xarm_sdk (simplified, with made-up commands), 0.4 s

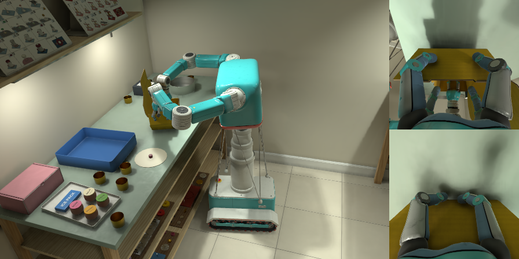R 508 -110 15, 1 0 -100, -79 61 -1, 24, tips 0 -25 122, 18 0 122, 0 12 121, -12 0 121. L 468 180 140, 7 -43 -90, 61 74 -31, 90, tips 0 52 123, 49 0 124, 0 -51 123, -52 0 123. Base. Camera -28 1883 1084, 15 -84 -52, -99 -13 -8
right.set_servo_cartesian([507.5, -110.5, 15.1, -179.2, 0.3, -127.4])
right.set_gripper_position(159)
right.move_thumb(0.0, -25.1, 121.8)
right.move_index(17.5, 0.0, 122.0)
right.move_middle(0.0, 11.8, 120.9)
right.move_ring(-11.9, 0.0, 121.1)
left.set_servo_cartesian([467.9, 179.7, 139.6, -161.3, 18.0, 146.5])
left.set_gripper_position(604)
left.move_thumb(0.0, 51.5, 123.2)
left.move_index(49.2, 0.0, 123.5)
left.move_middle(0.0, -51.4, 122.9)
left.move_ring(-51.6, 0.0, 123.3)
base.move(0.0, 0.0, 0.0)

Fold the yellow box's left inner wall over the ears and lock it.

right.set_servo_cartesian([506.6, -111.3, 7.4, -179.6, 0.3, -127.4])
right.set_gripper_position(160)
right.move_thumb(0.0, -24.5, 122.4)
right.move_index(15.8, 0.0, 120.7)
right.move_middle(0.0, 11.9, 120.8)
right.move_ring(-11.4, 0.0, 120.5)
left.set_servo_cartesian([453.5, 272.8, 141.3, -161.2, 17.8, 146.5])
left.set_gripper_position(606)
left.move_thumb(0.0, 51.2, 123.4)
left.move_index(52.0, 0.0, 123.5)
left.move_middle(0.0, -52.3, 123.4)
left.move_ring(-51.6, 0.0, 122.8)
base.move(-0.1, 0.0, 0.0)
